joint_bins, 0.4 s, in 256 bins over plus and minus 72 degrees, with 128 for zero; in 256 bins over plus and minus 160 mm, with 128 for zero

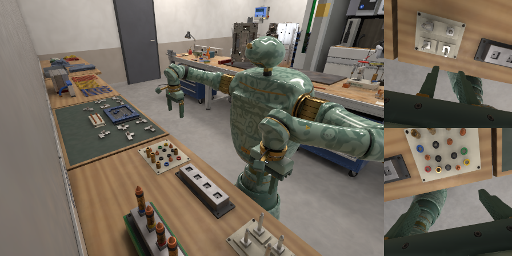R joints 112 72 -88 124 148 -126 97, 372 -321 251, 0 0 -100, 1 -100 0, 110. L joints 113 64 -94 113 142 -120 91, 424 308 238, -1 -1 -100, 1 -100 0, 34. Torso joints 341. Base. Camera 865 565 700, -49 -73 -48, -82 57 -2

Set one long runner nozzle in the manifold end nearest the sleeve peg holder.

131 130 129 131 130 127 130 255 132 130 128 131 129 127 130 78 106 128 128 128
